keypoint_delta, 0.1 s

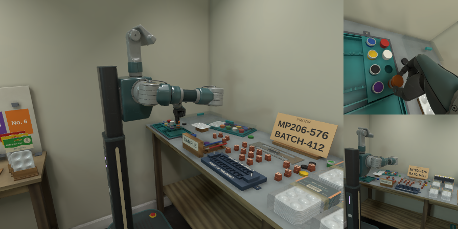R 25 426 1441, 0 100 0, 24 0 97, 17, tips 15 24 124, 15 68 126, 7 44 67, -10 41 59, -22 40 54. Base. Camera 488, -1 25 97, 100 4 0

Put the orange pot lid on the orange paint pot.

R502513500504499514497499485t501506499i501494499m500500500r500500500l501500500 B500500500
